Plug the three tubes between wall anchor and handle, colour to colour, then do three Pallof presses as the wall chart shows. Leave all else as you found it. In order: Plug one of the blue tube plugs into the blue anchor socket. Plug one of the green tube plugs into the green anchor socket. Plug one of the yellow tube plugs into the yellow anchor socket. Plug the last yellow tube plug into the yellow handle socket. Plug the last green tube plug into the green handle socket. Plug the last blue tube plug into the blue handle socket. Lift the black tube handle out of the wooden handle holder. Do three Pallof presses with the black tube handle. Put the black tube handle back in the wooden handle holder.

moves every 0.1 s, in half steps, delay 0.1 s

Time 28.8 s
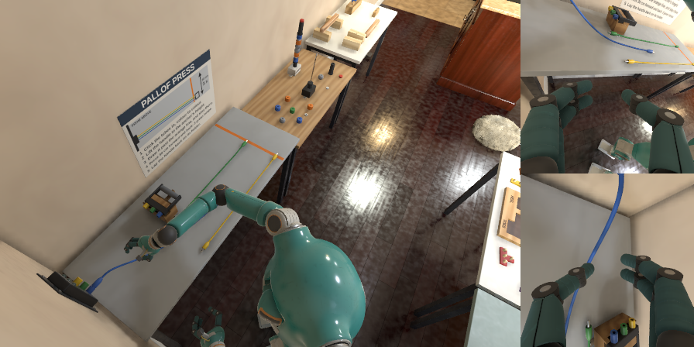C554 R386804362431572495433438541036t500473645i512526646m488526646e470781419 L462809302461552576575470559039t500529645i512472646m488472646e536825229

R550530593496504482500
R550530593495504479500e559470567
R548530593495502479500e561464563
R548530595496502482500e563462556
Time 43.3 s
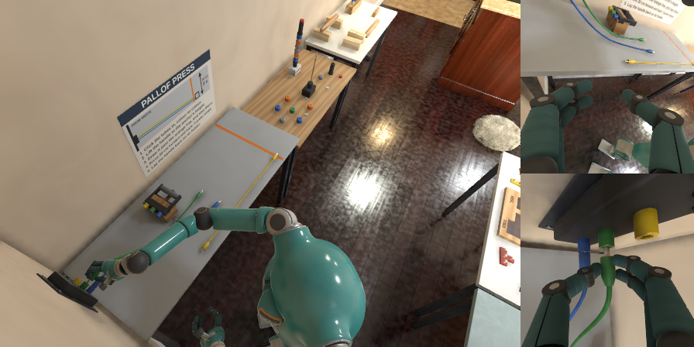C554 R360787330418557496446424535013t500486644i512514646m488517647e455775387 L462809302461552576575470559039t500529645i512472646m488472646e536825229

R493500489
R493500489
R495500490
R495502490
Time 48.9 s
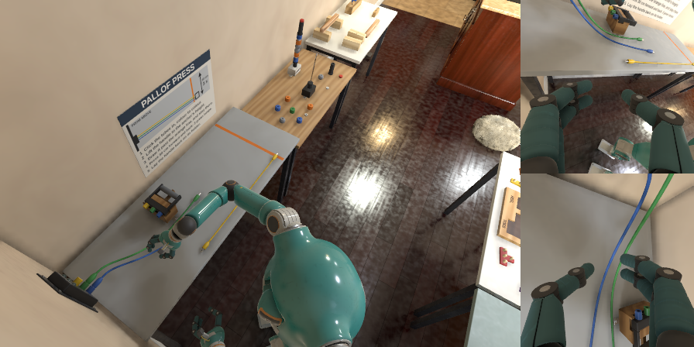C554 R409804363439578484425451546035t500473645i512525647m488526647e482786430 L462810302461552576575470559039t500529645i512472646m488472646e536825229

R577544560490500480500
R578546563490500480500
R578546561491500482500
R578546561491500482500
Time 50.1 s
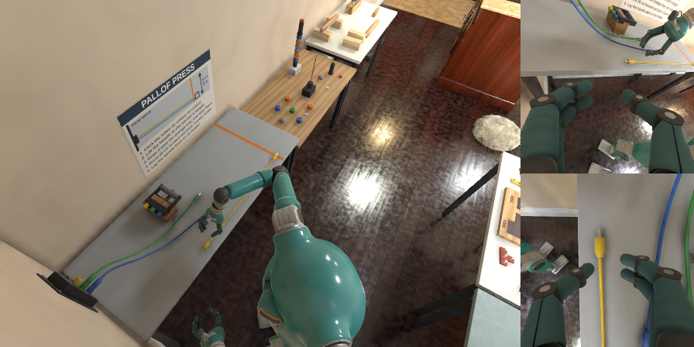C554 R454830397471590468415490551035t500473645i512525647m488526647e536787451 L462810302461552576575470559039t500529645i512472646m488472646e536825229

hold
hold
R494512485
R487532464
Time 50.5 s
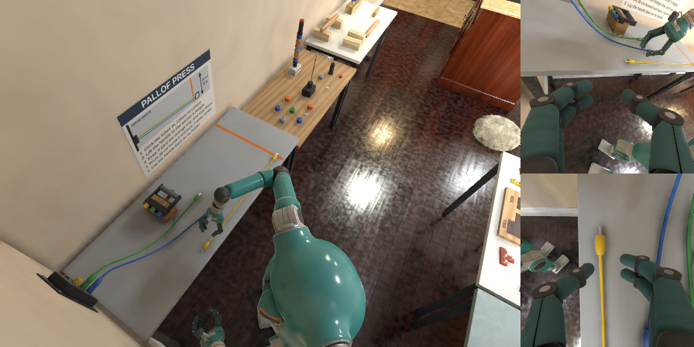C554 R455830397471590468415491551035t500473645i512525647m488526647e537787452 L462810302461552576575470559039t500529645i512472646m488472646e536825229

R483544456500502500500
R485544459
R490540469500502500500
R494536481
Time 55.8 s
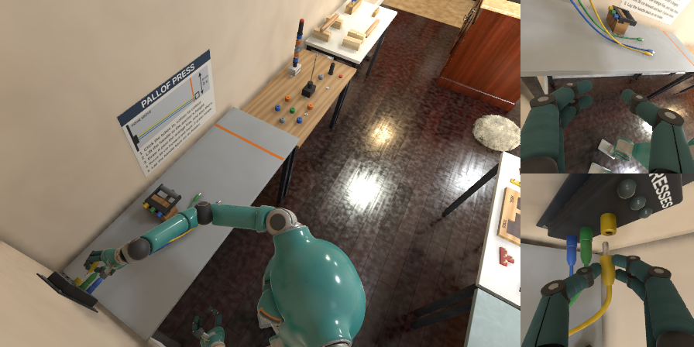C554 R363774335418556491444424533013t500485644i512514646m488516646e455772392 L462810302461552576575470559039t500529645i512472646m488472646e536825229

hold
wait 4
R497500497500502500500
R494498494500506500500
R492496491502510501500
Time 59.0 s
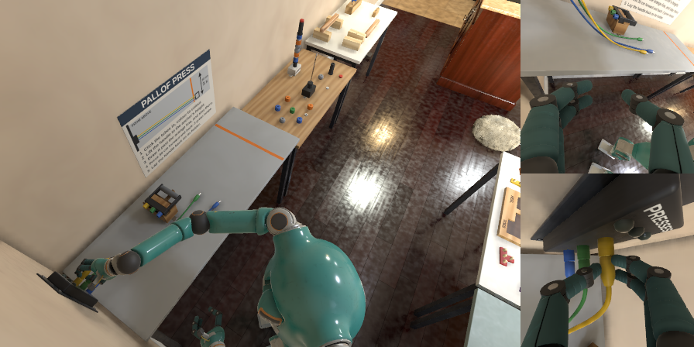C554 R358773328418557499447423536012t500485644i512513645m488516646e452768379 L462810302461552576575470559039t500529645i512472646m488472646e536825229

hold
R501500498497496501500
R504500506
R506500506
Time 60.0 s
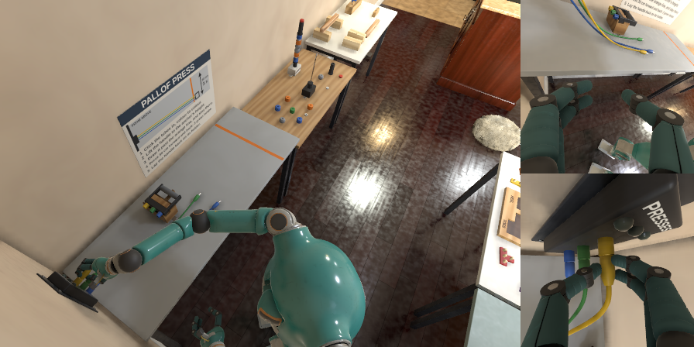C554 R358773328417556497447423536012t500485644i512513646m488516646e453769381 L462810302461552576575470559039t500529645i512472646m488472646e536825229

hold
R502500501
hold
hold
hold
R500500500
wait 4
Rt500517492i500486494m500486494
Rt500502500i500499500m500498500
Rt500499500i500501500m500501500
Rt500498500i500502500m500502500
Rt500497500i500503500m500503500
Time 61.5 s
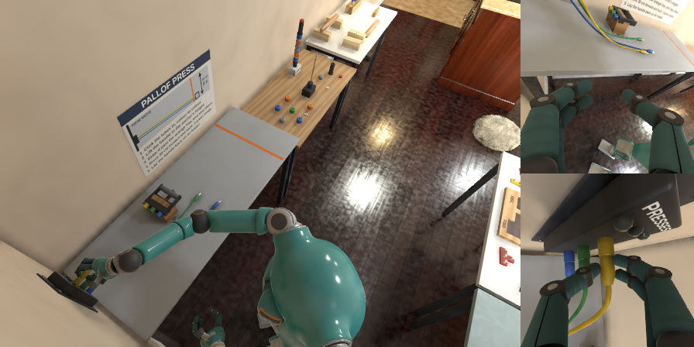C554 R358773328417556497447423536017t500482644i512515646m488518646e453769381 L462810302461552576575470559039t500529645i512472646m488472646e536825229

Rt500493500i500509500m500507500
Rt500491500i500511500m500508500
Rt500493500i500508500m500506500
Rt500497501
Rt500499501
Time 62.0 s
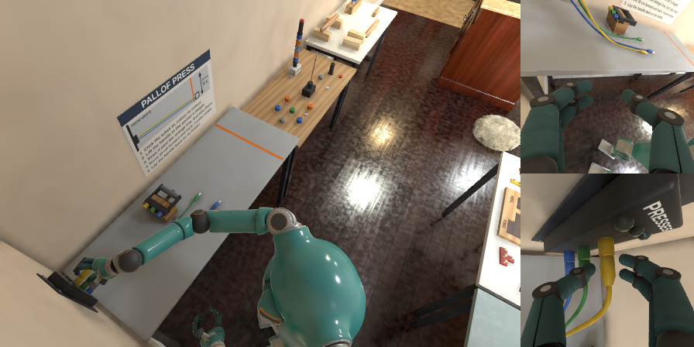C554 R358773328417556497447423536034t500474644i512525646m488525646e453769381 L462810302461552576575470559039t500529645i512472646m488472646e536825229

R511494504
R533482514
R554478527501502498500
R567486540500502494500
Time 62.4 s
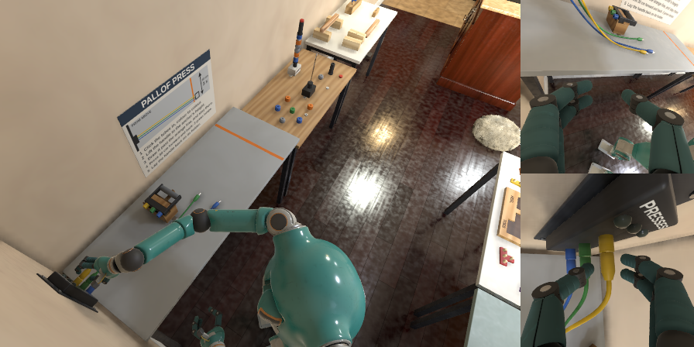C554 R361771329417556497447423536036t500473645i512526646m488526646e453770383 L462810302461552576575470559039t500529645i512472646m488472646e536825229

R571502552497500490500
R567522563496502486500
R564538573496502482500e529522576
R563544576496502482500e535520577
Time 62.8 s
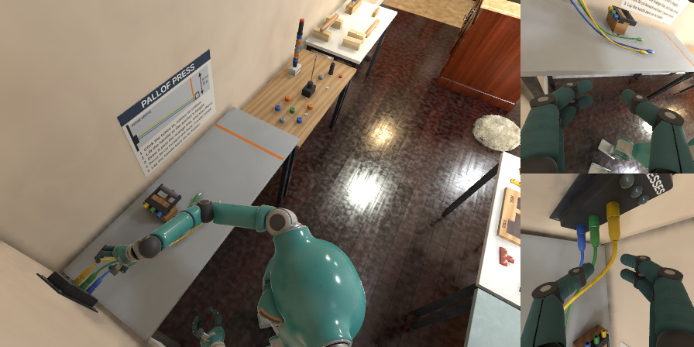C554 R376772340421561497442427537036t500473645i512526646m488526646e457774396 L462810302461552576575470559039t500529645i512472646m488472646e536825229

R562544578496502482500
R561544576496502482500
R559544573496502482500
R559544575496502482500
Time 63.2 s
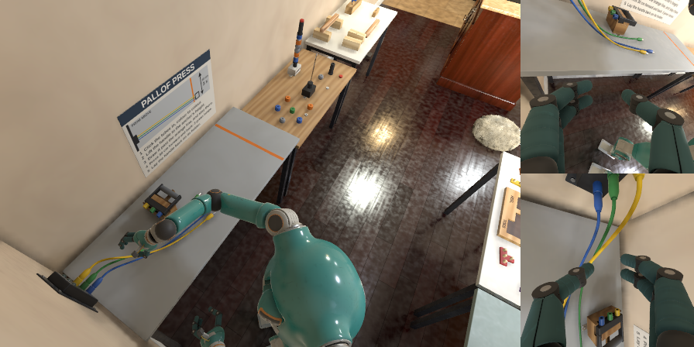C554 R390781357430571495434437540036t500473645i512526646m488526646e465779413 L462809302461552576575470559039t500529645i512472646m488472646e536825229

R561544576496502482500
R561544576496502482500
R561544576496502482500
R561544576496502482500
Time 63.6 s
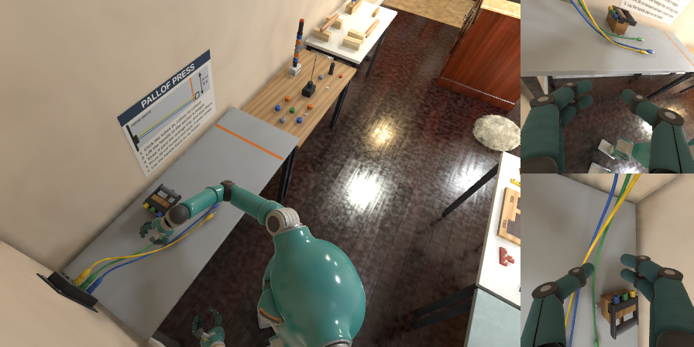C554 R403791373439579494427447543036t500473645i512526646m488526646e478783427 L462810302461552576575470559039t500529645i512472646m488472646e536825229

R561544576498502482500
R559544573498502482500
R559544575496502482500
R561544576496502482500
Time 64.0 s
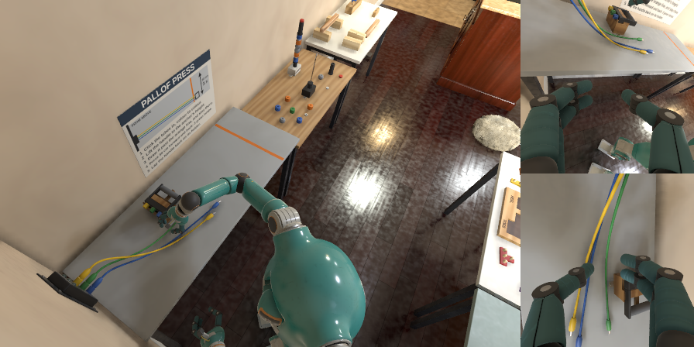C554 R417801389450586492421459546036t500473645i512526646m488526646e494785439 L462810302461552576575470559039t500529645i512472646m488472646e536825229

R561544574496502482500
R561546574496502482500
R559546575496502482500
R559544575498502482500
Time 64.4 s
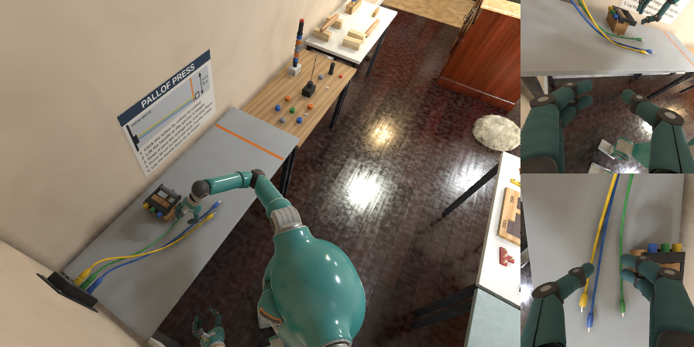C554 R430810406462592489417471548036t500473645i512526646m488526646e511788446 L462810302461552576575470559039t500529645i512472646m488472646e536825229

R561544576498502482500
R561546576496502482500
R559544573496502482500
R555540568497502484500
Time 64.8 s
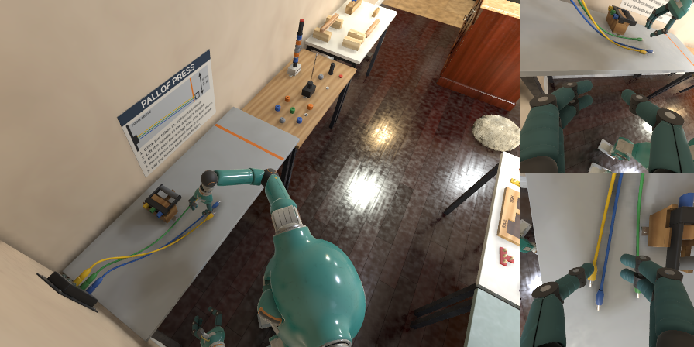C554 R443820422474596487415484550036t500473645i512526646m488526646e526790449 L462810302461552576575470559039t500529645i512472646m488472646e536825229

R548536559498502487500
R538530549498502489500
R526520534499502491500
R513510517
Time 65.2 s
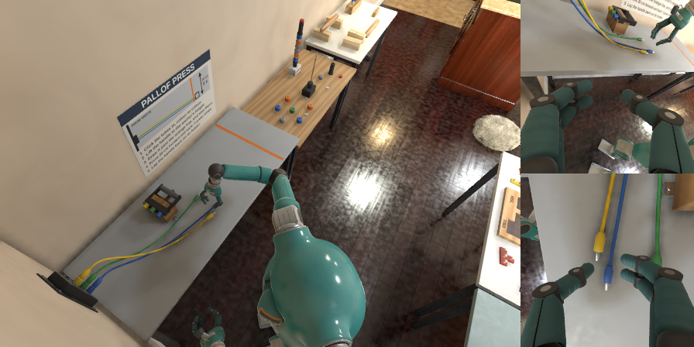C554 R454828435484597485414494551036t500473645i512526646m488526646e535790450 L462810302461552576575470559039t500529645i512472646m488472646e536825229

R503502503
hold
hold
R491520478500512500500t500505500i500496500m500496500
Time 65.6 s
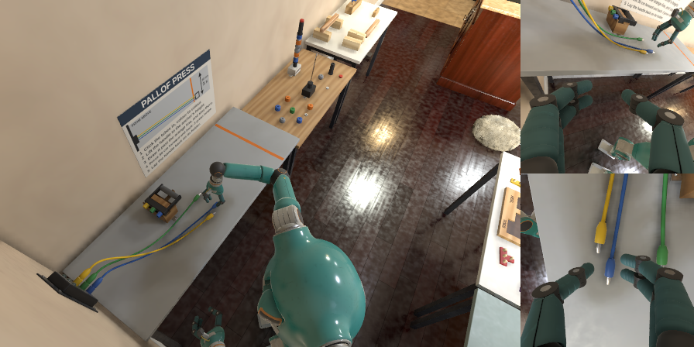C554 R456829438486598485415495552036t500473645i512526646m488526646e536790450 L462810302461552576575470559039t500529645i512472646m488472646e536825229

R483538458500524500500
R481542451500528500500m500496500
R483540456499526502500t500504499i500498500
R487540470499518502500t500511496i500492498m500492498
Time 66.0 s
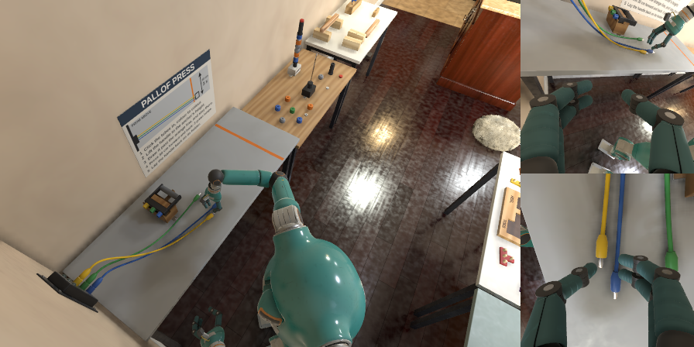C554 R453835431484598487423496563028t500478645i512523646m488523646e535794448 L462810302461552576575470559039t500529645i512472646m488472646e536825229

R493540483500510500500t500503499i500499500m500498500
R496534492500504500500t500497501i500500501m500500501
R499528496m500503501
R500516500
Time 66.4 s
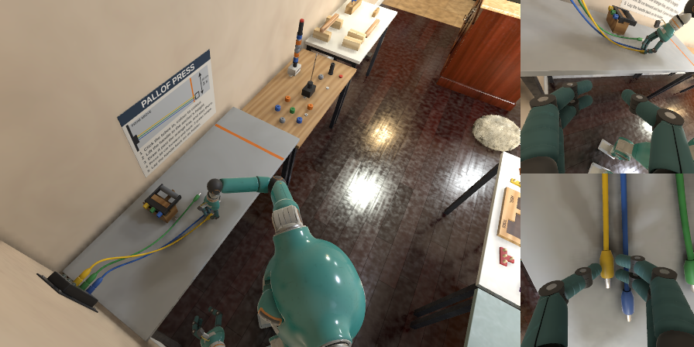C554 R451844426482598489429495570020t500482644i512520646m488519646e534799445 L462810302461552576575470559039t500529645i512472646m488472646e536825229

R502506501
hold
hold
hold
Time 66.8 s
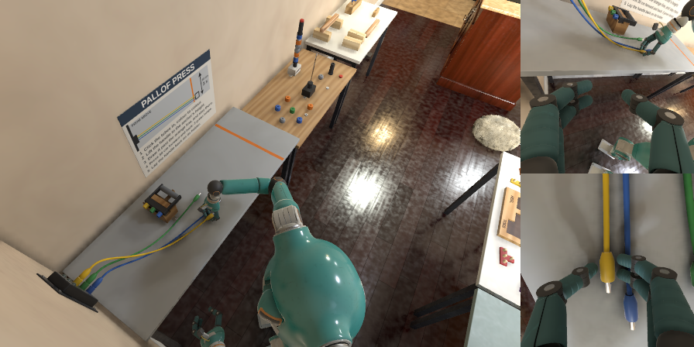C554 R451846426482598488429495570025t500478645i512521647m488521646e534800444 L462810302461552576575470559039t500529645i512472646m488472646e536825229

hold
hold
Rt500504500i500495500m500496500
R502502501
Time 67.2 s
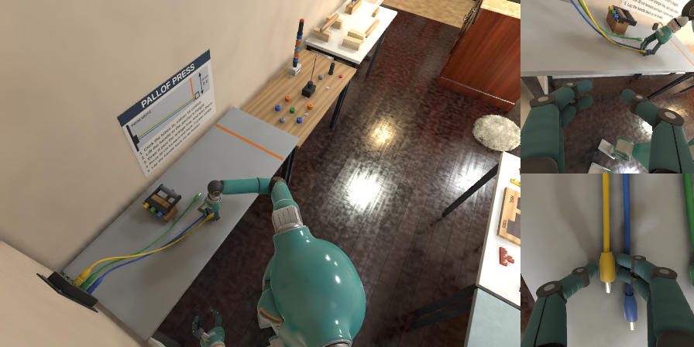C554 R451846426482598488429495570025t500478645i512521647m488521646e534800444 L462810302461552576575470559039t500529645i512472646m488472646e536825229

Rt500504500i500494500m500495500
Rt500504500i500494500m500495500
Rt500499500i500499499
R500500500t500501500i500497499m500499500
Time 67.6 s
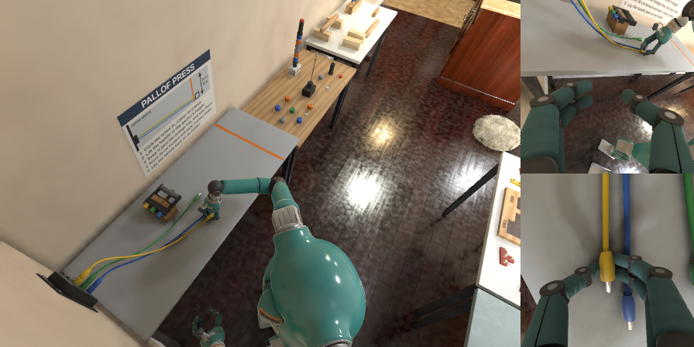C554 R451846426482598489429495570018t500482646i512516647m488518647e535800444 L462810302461552576575470559039t500529645i512472646m488472646e536825229

R501484498t500514494i500488495m500489496
R499462497t500527487i500478491m500480492
R491438497501500503500t500534480i500472486m500474487
R476426496502498505500
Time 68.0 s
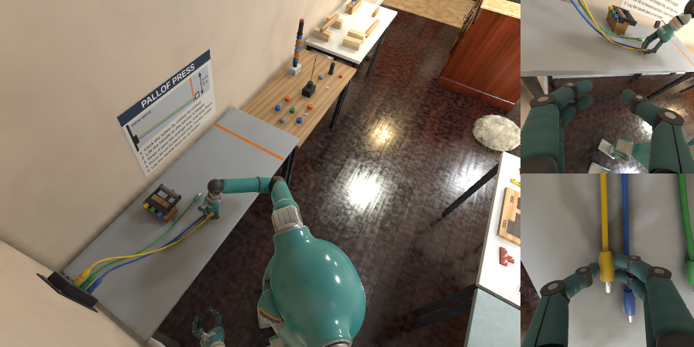C554 R452842426482598489429495570015t500483645i512515647m488516646e534799445 L462810302461552576575470559039t500529645i512472646m488472646e536825229

R449430489508496509500i500473487
R419438483513494513500t500531482
R405446480514494515500
R403448479513492517500
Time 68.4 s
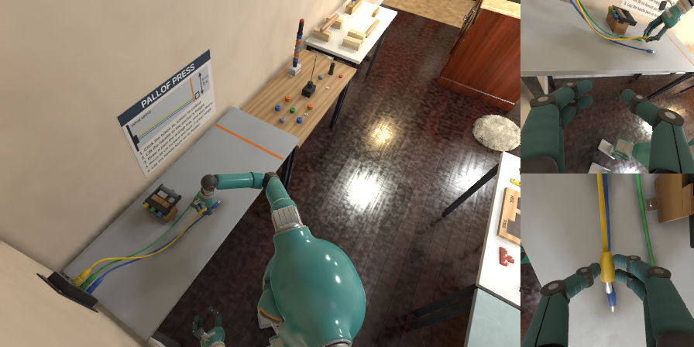C554 R441827424476597493428487568014t500484644i512515647m488515646e523793447 L462810302461552576575470559039t500529645i512472646m488472646e536825229

R403450479512492519500
R402454479512492519500
R399466480514492520500
R395478479514492520500
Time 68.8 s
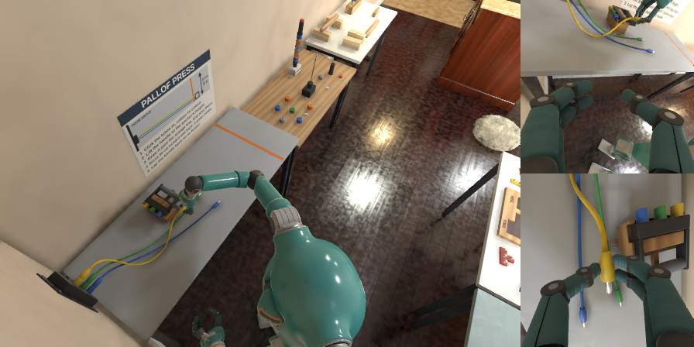C554 R419817419464593501427471561014t500484644i512515647m488515646e505787444 L462810302461552576575470559039t500529645i512472646m488472646e536825229

R393490478512492519500
R393498478513492517500
R394506476515492518500
R392510476514492520500
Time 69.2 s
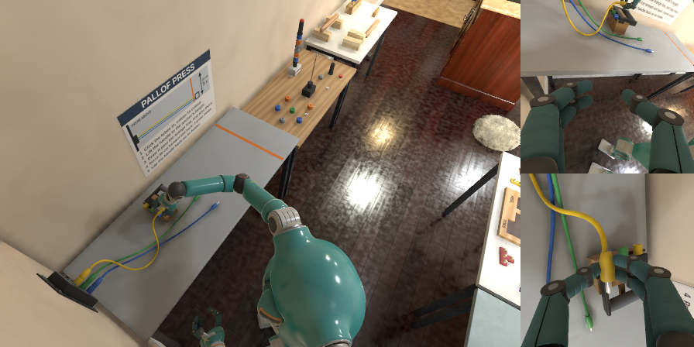C554 R396813415452587508428455553014t500484644i512515647m488515646e490785436 L462810302461552576575470559039t500529645i512472646m488472646e536825229

R394524476514492520500
R399536480512492519500
R410546484513494517500
R427552492511494517500
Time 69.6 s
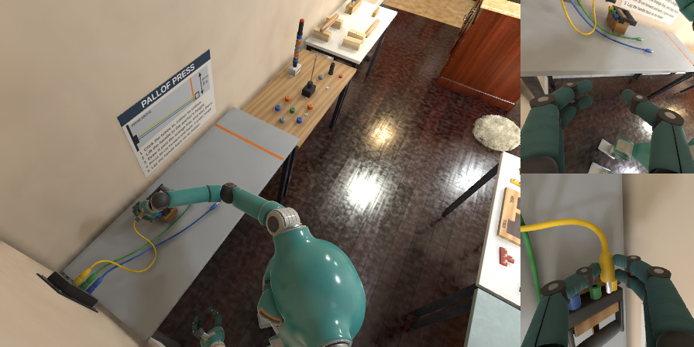C554 R372817410440579513432441544014t500484644i512515646m488515646e477787424 L462810302461552576575470559039t500529645i512472646m488472646e536825229

R460556505507496511500
R492552518502498505500
R509540524
R514524522
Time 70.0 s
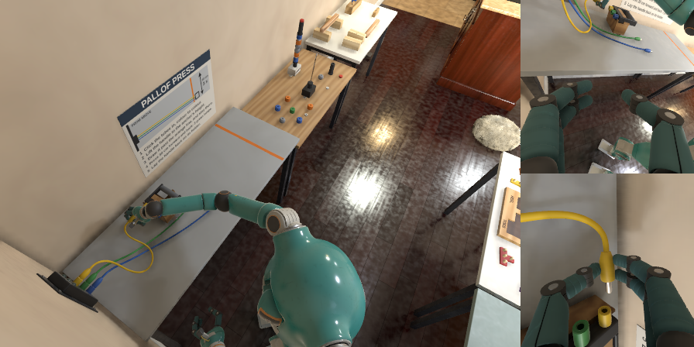C554 R362828411434573516436433538014t500484644i512515646m488515646e474791417 L462810302461552576575470559039t500529645i512472646m488472646e536825229

R510512514
hold
hold
hold
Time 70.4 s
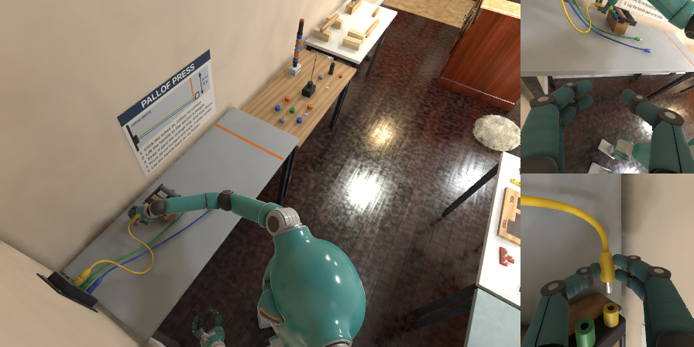C554 R364831414433573516436433538014t500484644i512515646m488515646e476792419 L462810302461552576575470559039t500529645i512472646m488472646e536825229

hold
hold
hold
hold
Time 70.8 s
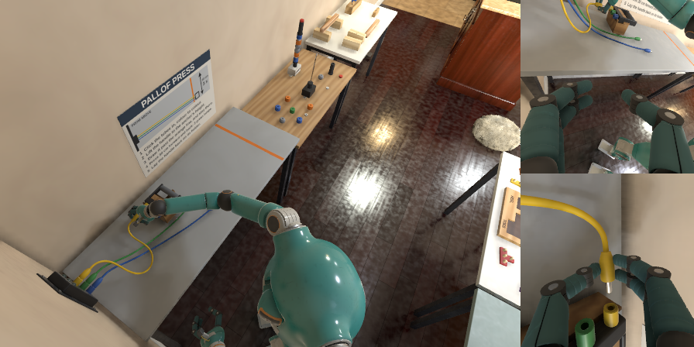C554 R364831414433573516436433538014t500484644i512515646m488515646e476792419 L462810302461552576575470559039t500529645i512472646m488472646e536825229

hold
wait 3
R501500503
R504498506499500502500
R506498508
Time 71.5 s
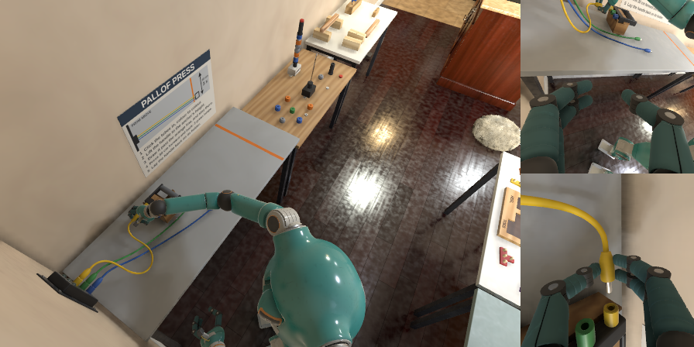C554 R364831414433573516436433538014t500484644i512515646m488515646e476792419 L462810302461552576575470559039t500529645i512472646m488472646e536825229

R505498510497500501500
R505498510497500501500
R508498509497500501500
R508498509497500501500
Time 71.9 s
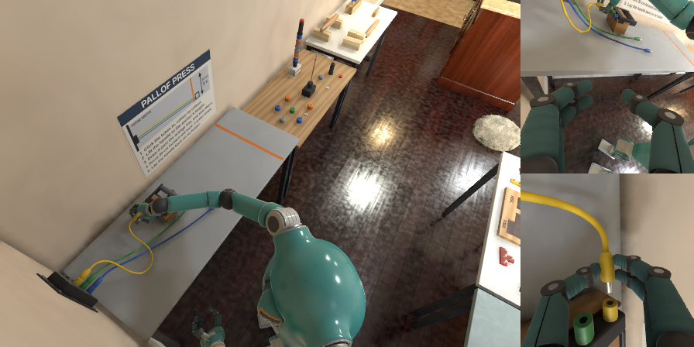C554 R365831416432572515437433539014t500484644i512515646m488515646e478792421 L462810302461552576575470559039t500529645i512472646m488472646e536825229

R505496510497500501500
R505498510
R505500510
R505500510
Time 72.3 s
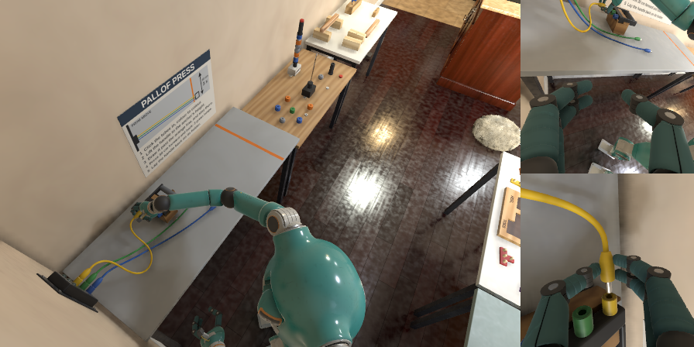C554 R367830418432572514437433540014t500484644i512515646m488515646e480792423 L462810302461552576575470559039t500529645i512472646m488472646e536825229

R505500510
R508500509
R508500509
R507500511
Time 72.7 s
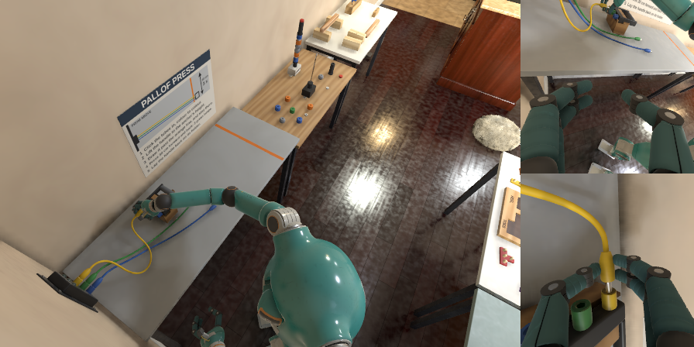C554 R368830420432572513437433540014t500484644i512515646m488515646e481792425 L462810302461552576575470559039t500529645i512472646m488472646e536825229

R506498513
R505498510
R506500508
R508500509
